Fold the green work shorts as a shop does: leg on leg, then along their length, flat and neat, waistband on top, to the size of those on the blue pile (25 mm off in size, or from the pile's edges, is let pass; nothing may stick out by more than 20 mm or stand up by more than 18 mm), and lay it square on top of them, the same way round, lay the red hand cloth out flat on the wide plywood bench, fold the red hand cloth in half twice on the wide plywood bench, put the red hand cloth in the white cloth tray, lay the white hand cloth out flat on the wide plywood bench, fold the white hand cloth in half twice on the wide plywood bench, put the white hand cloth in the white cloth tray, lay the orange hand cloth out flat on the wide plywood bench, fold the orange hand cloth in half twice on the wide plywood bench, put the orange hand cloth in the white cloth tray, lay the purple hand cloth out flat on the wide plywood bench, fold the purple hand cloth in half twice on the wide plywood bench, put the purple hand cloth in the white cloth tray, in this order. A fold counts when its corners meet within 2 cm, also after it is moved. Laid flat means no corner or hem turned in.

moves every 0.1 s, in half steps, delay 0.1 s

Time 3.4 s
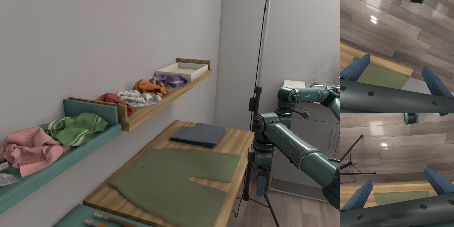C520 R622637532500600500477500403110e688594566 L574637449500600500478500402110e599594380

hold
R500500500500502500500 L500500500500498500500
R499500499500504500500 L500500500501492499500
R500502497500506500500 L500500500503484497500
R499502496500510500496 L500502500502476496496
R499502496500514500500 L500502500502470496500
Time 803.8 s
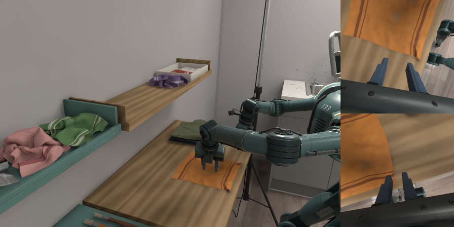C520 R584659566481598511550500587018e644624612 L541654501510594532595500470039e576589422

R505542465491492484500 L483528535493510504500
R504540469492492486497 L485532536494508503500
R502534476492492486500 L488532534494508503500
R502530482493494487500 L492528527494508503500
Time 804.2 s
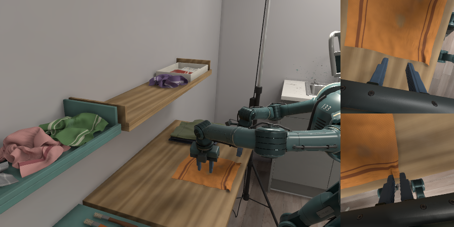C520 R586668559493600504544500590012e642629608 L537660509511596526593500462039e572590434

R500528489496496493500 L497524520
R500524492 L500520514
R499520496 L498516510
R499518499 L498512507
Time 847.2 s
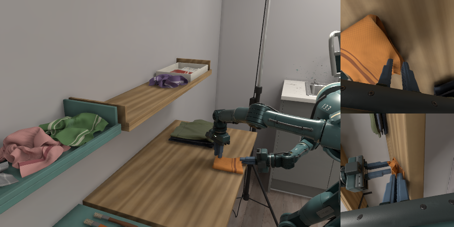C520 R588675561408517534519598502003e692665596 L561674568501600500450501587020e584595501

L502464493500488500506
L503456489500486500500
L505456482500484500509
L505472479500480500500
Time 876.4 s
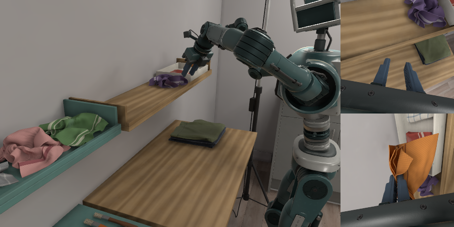C520 R542542631415546527544589486004e624577642 L517563536466581547581500559031e555524437

hold
hold
hold
hold
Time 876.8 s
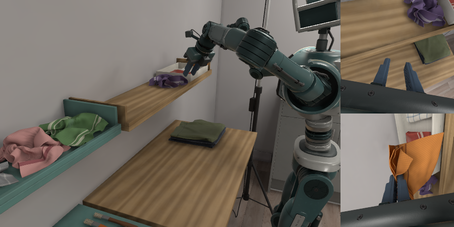C520 R543541630415546528543589486004e625577642 L518562535466581548581500559031e556524437

hold
hold
hold
hold
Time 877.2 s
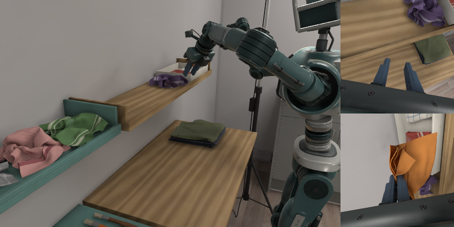C520 R543541630415546528543589486004e625577642 L518562535466581548581500559031e556524437

hold
hold
hold
hold
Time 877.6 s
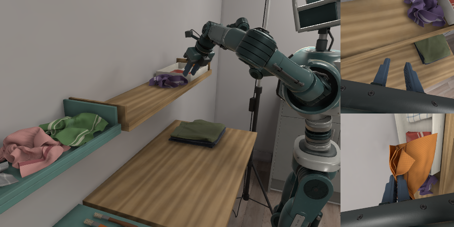C520 R543541630415545528543589486004e625577642 L518562535466581548581500559031e556524437

hold
hold
hold
hold
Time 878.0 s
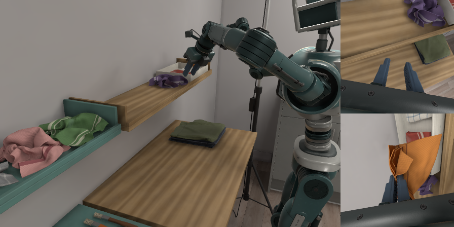C520 R543541630415545528543589486004e625577642 L518562535466581548581500559031e556524437

hold
hold
hold
hold
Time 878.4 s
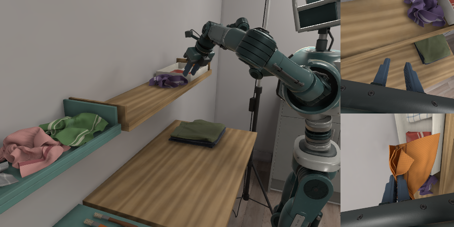C520 R543541630415545528543589486004e625577642 L518562535466581548581500559031e556524437

hold
hold
hold
hold
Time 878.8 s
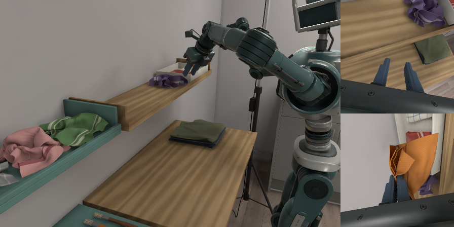C520 R543541630415545528543589486004e625577642 L518562535466581548581500559031e556524437

hold
hold
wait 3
R493498504
R483498511500502500500
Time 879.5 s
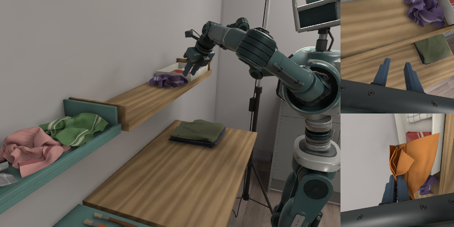C520 R543541630415545528543589486004e625577642 L518562535466581548581500559031e556524437

R468498519
R457496524501504501500
R452496528
R451496527500504503500
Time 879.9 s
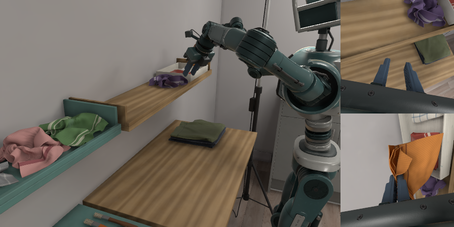C520 R535540635416545530542589485004e622576641 L518562535466581548581500559031e556524437

R451498527500506503500
R452500525
R453504522501504501500
R453506522501504501500
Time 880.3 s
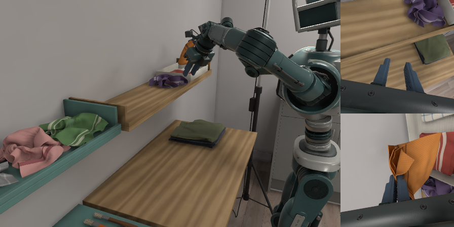C520 R524540641416544532541590484004e617574638 L518562535466581548581500559031e556524437

R453510522501504501500
R454514521500504503500
R457518518500504503500
R460520518503504503500
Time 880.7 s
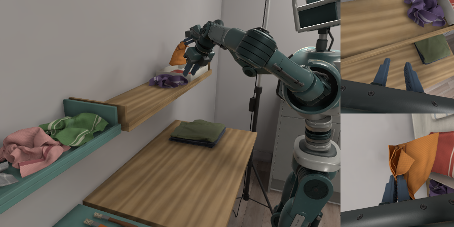C520 R514543646417543535539591483004e613572635 L518562535466581548581500559031e556524437

R467520514
R473520512500504503500
R477520511
R480522508500502500500
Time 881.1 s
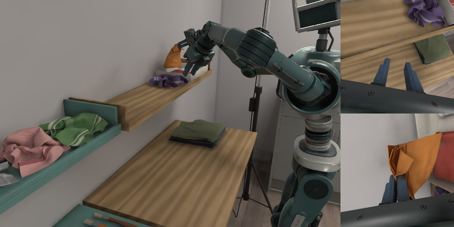C520 R507547649417541538537591483004e610573632 L518562535466581548581500559031e556524437

R483524508
R484524507
R487524507500502500500
R490522504
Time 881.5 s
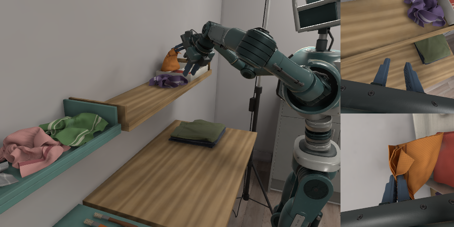C520 R503552651417541538537591483004e609574631 L518562535466581548581500559031e556524437

R496518501
R501516499499500499500
R509516497
R514514495499500496500
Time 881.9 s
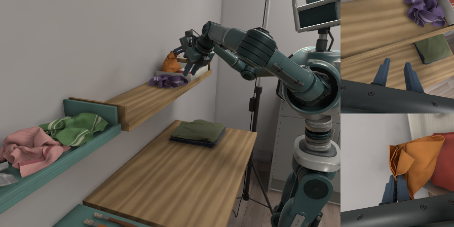C520 R502556651417541539537591482004e609576631 L518562535466581548581500559031e556524437

R517512492
R522512491497500497500
R522512491497500497500
R522510491
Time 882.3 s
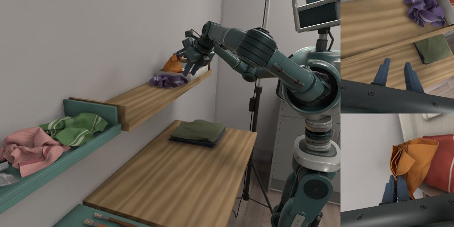C520 R506559649418543538539590481004e612579632 L518562535466581548581500559031e556524437

R522510491499500496500
R522510491
R523510489499498496500
R524512491
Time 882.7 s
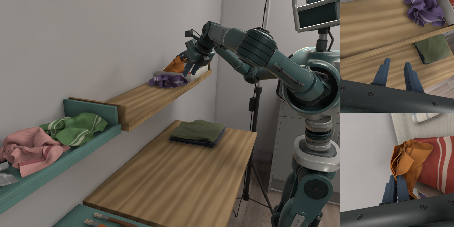C520 R511561647419545538541589481004e615581634 L518562535466581548581500559031e556524437

R522512491497498497500
R520514489
R519516491499500496500
R520516492499500496500
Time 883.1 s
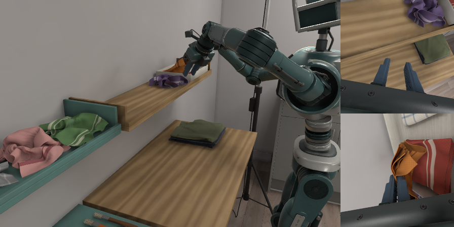C520 R516564645420547536543588480004e618584635 L518562535466581548581500559031e556524437

R517518492
R516518493497500497500
R511512495
R506508497500500497500
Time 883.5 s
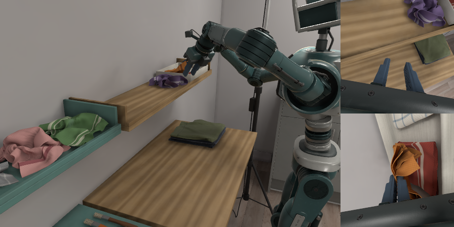C520 R520568643421550536545587479004e621587636 L518562535466581548581500559031e556524437

R503504500
R501502499
hold
R500500500
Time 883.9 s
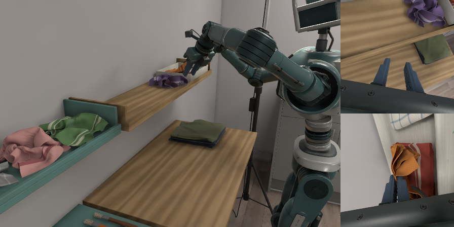C520 R520569643421550536546587480004e622587637 L518562535466581548581500559031e556524437

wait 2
R501500499
R506502497
R510504496
R511506495
R513508493
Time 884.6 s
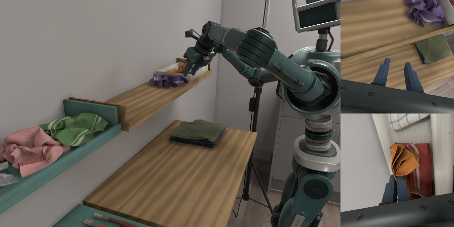C520 R521569642421550536546587480004e623588637 L518562535466581548581500559031e556524437

R514508495
R514508495
R514508495
R513508493
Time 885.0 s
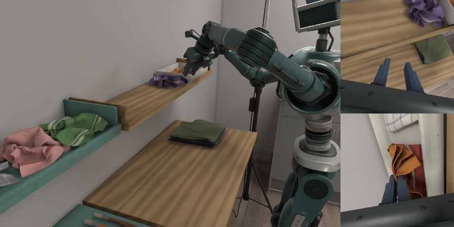C520 R524571641421550536546587480004e625589638 L518562535466581548581500559031e556524437

R511508495
R510506496
R506504497
hold
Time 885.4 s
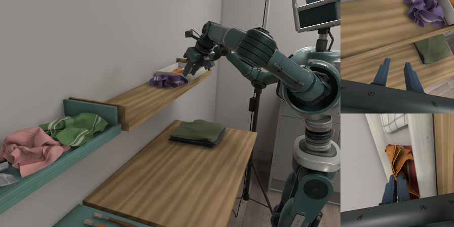C520 R527573640421550536546587480004e627591638 L518562535466581548581500559031e556524437

R500502500
hold
hold
R500502500
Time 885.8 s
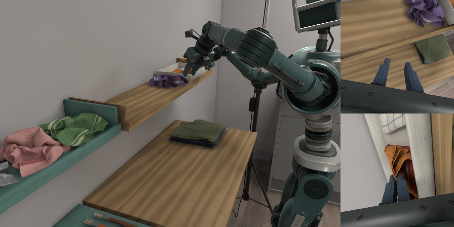C520 R527573640421550536546587480004e628591638 L518562535466581548581500559031e556524437

R500506500497500497500
R499510501497500494500
R496512501496500493500
R494516500495500491500
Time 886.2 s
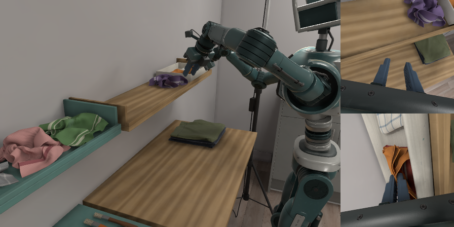C520 R527575640422553535548585478004e627591638 L518562535466581548581500559031e556524437

R496516501496500490500
R494514503497500491500
R490512504496500493500
R490512504496500493500
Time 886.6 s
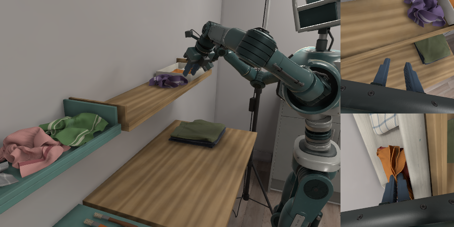C520 R526578640426559533553581476004e625590638 L518562535466581548581500559031e556524437

R490510504
R489508505
R489504505
R490502504
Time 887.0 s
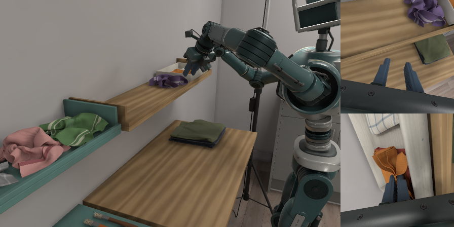C520 R523580641428561532555579475004e623589637 L518562535466581548581500559031e556524437

R494502503
hold
R499500501
hold
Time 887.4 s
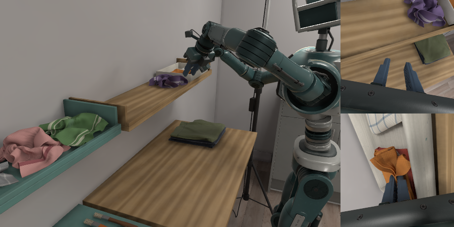C520 R522580642427561532555579475004e623589636 L518562535466581548581500559031e556524437

hold
R504496499
R507490496501500501500
R510480496501500504500
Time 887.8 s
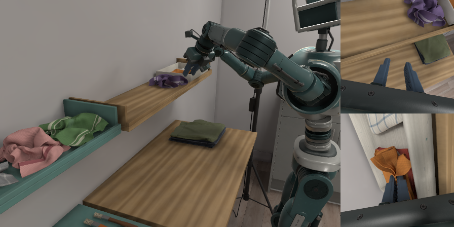C520 R522579642427561533555580475004e623589636 L518562535466581548581500559031e556524437

R510472496503500506500
R506466497504500507500
R501462499505500509500
R494458503504500510500
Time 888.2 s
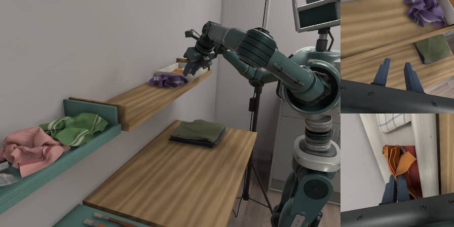C520 R524573641424556534551583477004e623588637 L518562535466581548581500559031e556524437

R489454505503500509500
R481452509504500507500
R477454511504500507500
R474460510504500507500
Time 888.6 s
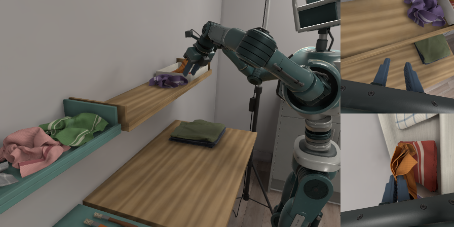C520 R521563642421550536546587480004e621584637 L518562535466581548581500559031e556524437

R473464512504500507500
R468468513503500506500
R466470513503500506500
R466474516503500506500
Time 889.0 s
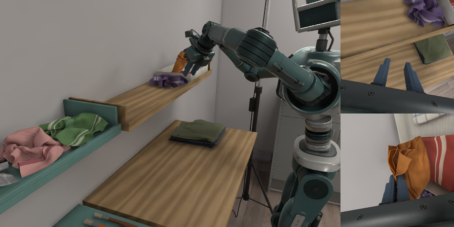C520 R514555645419545537542589481004e616579635 L518562535466581548581500559031e556524437

R463478516503500506500
R464484517503500506500
R467492514501500504500
R467500514501500504500
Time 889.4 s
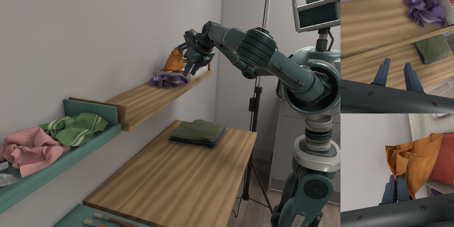C520 R506551649417542537538591483004e611575633 L518562535466581548581500559031e556524437

R467504514501500504500
R470506515501500504500
R473508512
R483510508501500501500
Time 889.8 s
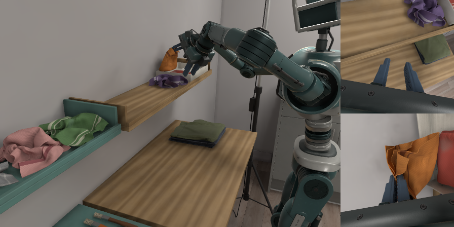C520 R499552652416539538536592484004e608573630 L518562535466581548581500559031e556524437

R493510504
R497516500500500503500
R500520500
R501522501
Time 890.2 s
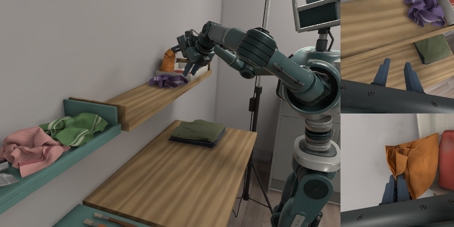C520 R498555653416538538535592484004e607574629 L518562535466581548581500559031e556524437

R503520500
R507516496500500497500
R514512492499500496500
R523510489499500496500
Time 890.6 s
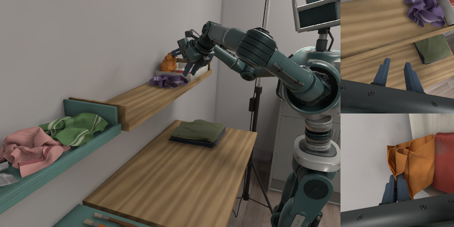C520 R499559652416539538536592484004e608577630 L518562535466581548581500559031e556524437

R529508490499500496500
R530508488497500494500
R529510487
R526510487497500497500
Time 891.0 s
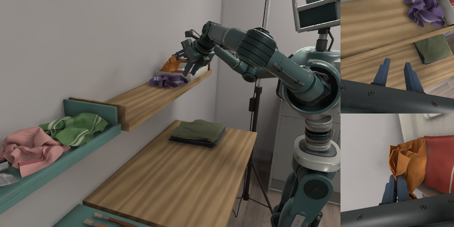C520 R505561650417543537539590483004e612579632 L518562535466581548581500559031e556524437

R526510490497500494500
R524508491
R523510489499500496500
R523512489497500494500
